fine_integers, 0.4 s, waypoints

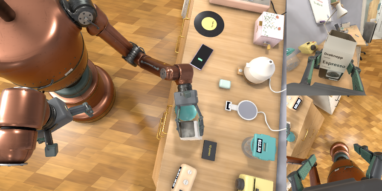R 510 6 367, 0 0 -100, 0 -100 0, 138. L 740 388 111, 89 -40 -24, -46 -79 -41, 76. Camera 704 159 1022, -23 15 -96, 53 85 0
51034,573,36671,-31403,3,36,13800,73998,38779,11150,-22452,10248,-19302,7639

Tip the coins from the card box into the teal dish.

51014,571,36675,-31400,8,8,13797,71072,43891,12060,-19852,9621,-17421,7398
